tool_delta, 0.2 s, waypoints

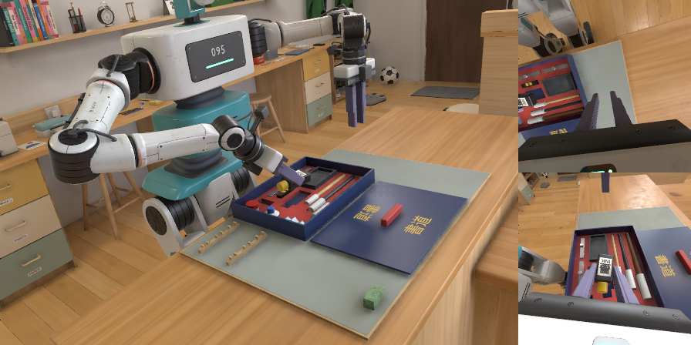R 21 469 1004, 50 70 51, 61 14 -78, 39. L 227 407 1194, -1 100 0, 73 0 68, 28. Base. Camera 554, -6 41 91, 99 14 0

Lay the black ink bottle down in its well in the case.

R494501504500500474490 L499506501500499496500 B500500500
